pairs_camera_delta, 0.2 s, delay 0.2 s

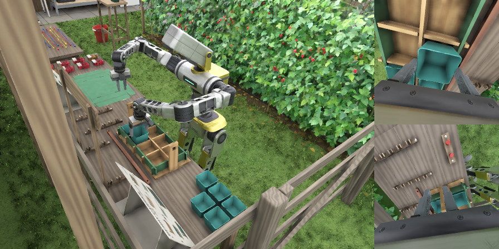R -401 -222 1670, -4 79 61, 89 -25 38, 28. L -275 39 1552, -15 69 71, -80 34 -50, 85. Base. Camera 1105, 4 -79 -61

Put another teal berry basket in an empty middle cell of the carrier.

R: position x=+0 y=+0 z=+0 | L: position x=-2 y=+25 z=+18 rotation rx=+0.0 ry=+0.0 rz=+0.0 grip=-1
